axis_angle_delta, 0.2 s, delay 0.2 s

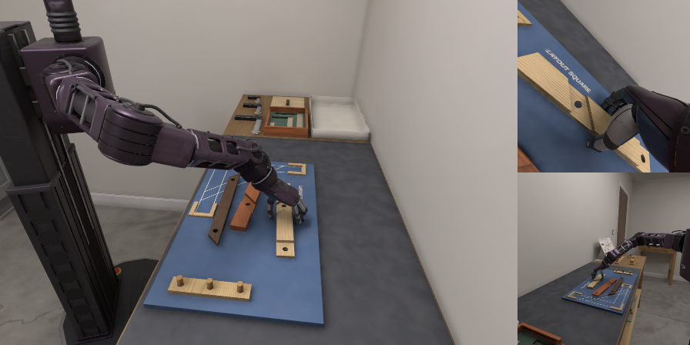R 531 -345 888, 0 0 -100, 96 -27 0, 53, tips 13 7 105, 18 72 106, 3 72 105, -10 73 102, -23 75 92. Base. Camera 313 -948 1406, 20 83 -52, 97 -23 1

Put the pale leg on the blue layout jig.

position: 0.0 0.0 0.0; gripper: 3.2; thumb: 0.0 1.1 0.0; index: 0.0 -1.1 0.0; middle: 0.0 -1.3 0.0; ring: 0.0 -1.3 0.0; little: 0.0 -1.1 0.0
base: 0.0 0.0 0.0
